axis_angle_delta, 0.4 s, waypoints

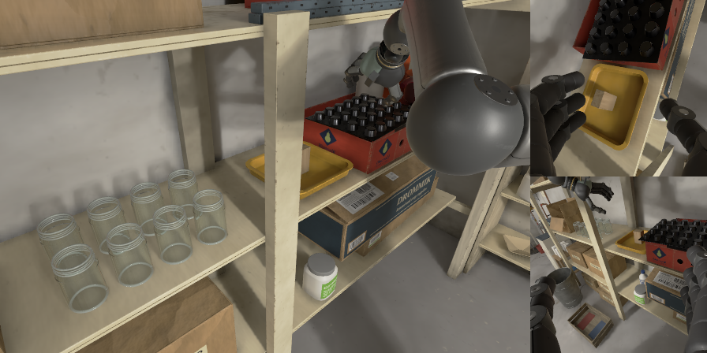R 484 -59 1351, -1 99 -17, 99 -1 -13, 126, tips 0 -75 145, 23 74 147, 0 74 147, -23 74 147. L 430 534 1324, 76 3 -65, -40 -76 -51, 76, tips 0 52 145, 23 -42 147, 0 -42 147, -23 -42 147. Camera -403 717 1568, 85 8 -52, 8 -100 -1

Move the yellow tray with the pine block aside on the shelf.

right position: 0.0 0.0 0.0; rotation: 0.70 -0.42 0.58 0.1
left position: 9.8 2.9 0.0; rotation: 0.46 -0.67 0.58 20.5; gripper: 4.9; thumb: 0.0 -1.4 0.0; index: 0.0 1.2 0.0; middle: 0.0 1.2 0.0; ring: 0.0 1.2 0.0
